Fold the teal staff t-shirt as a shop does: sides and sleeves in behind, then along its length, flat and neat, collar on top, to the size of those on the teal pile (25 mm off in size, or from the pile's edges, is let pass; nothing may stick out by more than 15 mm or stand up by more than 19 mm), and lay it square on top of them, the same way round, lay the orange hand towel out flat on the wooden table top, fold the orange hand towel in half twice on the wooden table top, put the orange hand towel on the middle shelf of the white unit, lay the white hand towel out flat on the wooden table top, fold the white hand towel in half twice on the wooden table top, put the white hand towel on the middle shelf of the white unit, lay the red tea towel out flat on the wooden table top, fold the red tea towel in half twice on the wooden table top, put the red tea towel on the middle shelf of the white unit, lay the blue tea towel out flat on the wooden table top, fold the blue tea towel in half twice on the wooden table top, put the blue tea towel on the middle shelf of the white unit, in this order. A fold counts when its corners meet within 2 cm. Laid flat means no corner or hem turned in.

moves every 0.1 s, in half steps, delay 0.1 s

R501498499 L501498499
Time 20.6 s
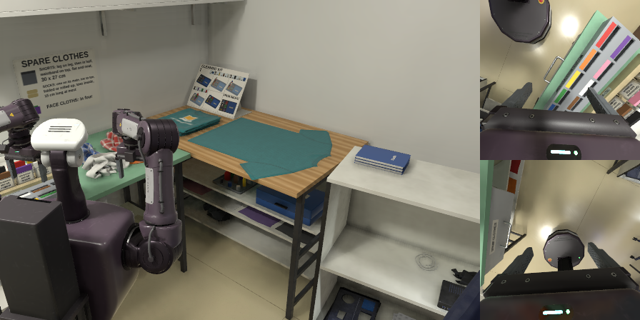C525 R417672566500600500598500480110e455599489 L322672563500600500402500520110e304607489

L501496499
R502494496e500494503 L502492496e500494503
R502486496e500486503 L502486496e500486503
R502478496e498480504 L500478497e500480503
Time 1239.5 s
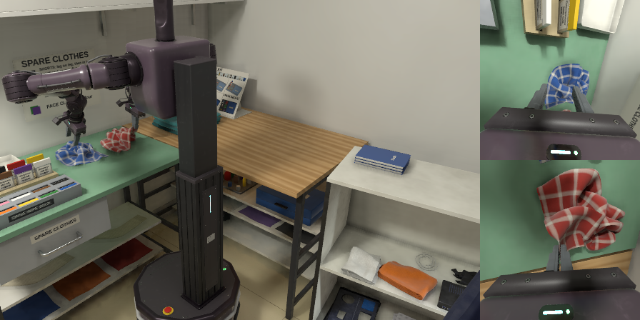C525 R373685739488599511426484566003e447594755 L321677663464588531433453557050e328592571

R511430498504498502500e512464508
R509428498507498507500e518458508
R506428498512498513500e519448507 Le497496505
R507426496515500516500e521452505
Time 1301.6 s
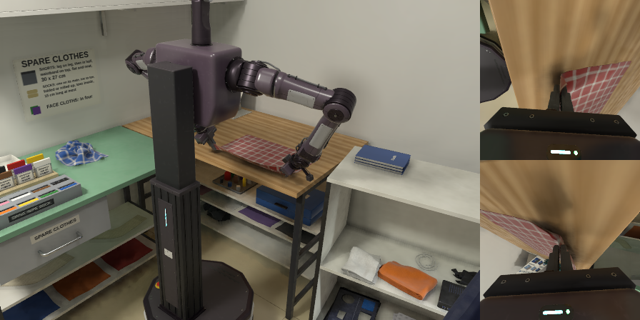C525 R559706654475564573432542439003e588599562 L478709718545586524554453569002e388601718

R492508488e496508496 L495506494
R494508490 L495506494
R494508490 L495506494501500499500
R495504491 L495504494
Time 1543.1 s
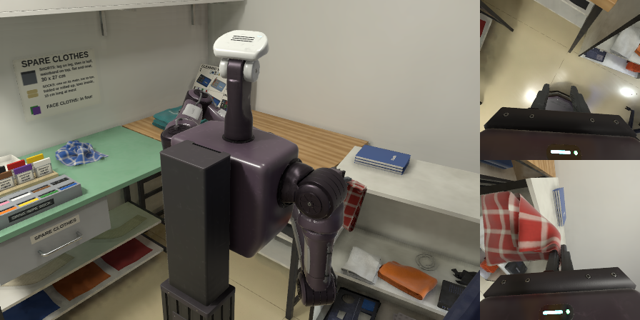C525 R608673568571521567515402515004e560695455 L534711580507597523596500472041e469613592

R499536496e501540504 L500536497e500540500
R499536499e501540504 L499538499e500540500
R499538499e501540504 L499540499e503542500
R500540497e501540501 L499540499e503542500
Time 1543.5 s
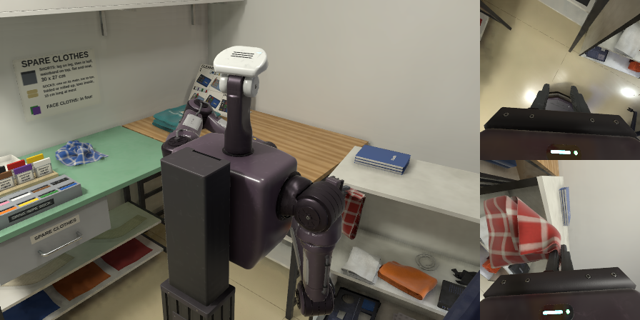C525 R608683568571521567515402515004e560704455 L534721581507597524596500472041e469622592

R500538497e501540501 L500538497e501540499
R500540497e501540501 L500538497e503542500
R499538499e500540503 L500538497e500542500
R499538499e501540504 L499536499e500540500
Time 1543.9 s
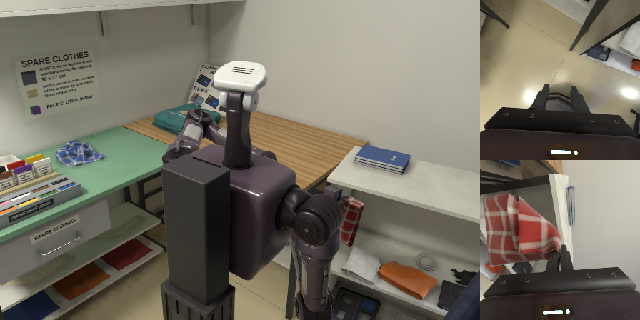C525 R608691568571521567515402515004e560713454 L534729580507597523596500472041e469631592

R500540497e501540501 L500540500e501542499
R500540497e501540501 L500540500e503542500
R500538497e500540503 L500538497e503540500
R499536499e501540504 L500536497e500540500
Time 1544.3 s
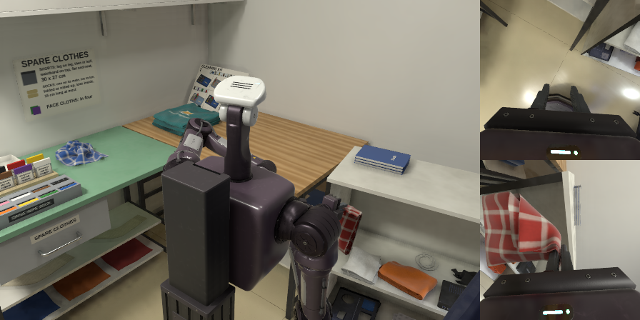C525 R608700568571521567515402515004e560722454 L534738581507597524596500472041e469640592

R499536499e501540504 L500536497e500540500
R500536497e500540503 L499538499e500540500
R500540497e501540501 L499542499e503542500
R500540497e501540501 L499540499e503542500
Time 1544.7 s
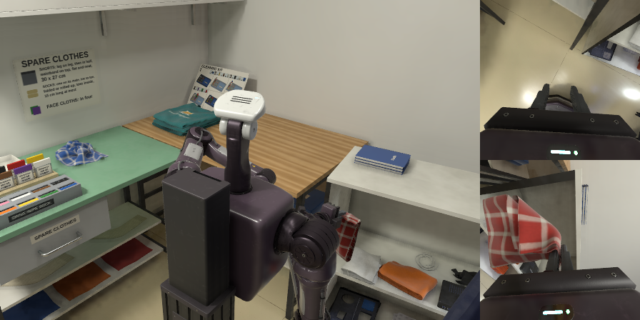C525 R608710568571521567515402515004e560731455 L534748580507597524596500472041e469649592

R500538500e500540503 L500536497e500542500
R499536499e500540503 L501536499e500540500
R500540497e501540501 L499540499e503542500
R500538497e501540501 L499538499e501540499
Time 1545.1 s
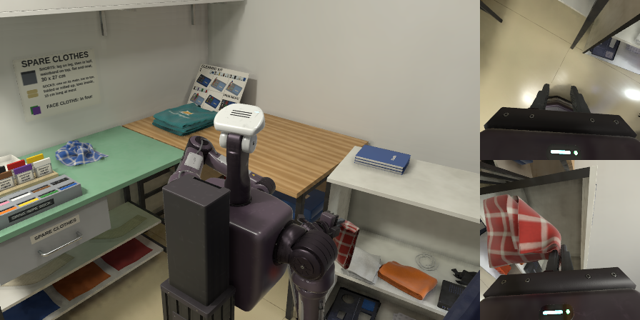C525 R608719568571521567515402515004e560740455 L534757580507597524596500472041e469658592

R500540497e500540503 L500538497e500542500
R499540499e500540503 L501540499e503544500
R499538499e500540503 L500538500e501540499
R499536499e501540504 L499538499e500540500
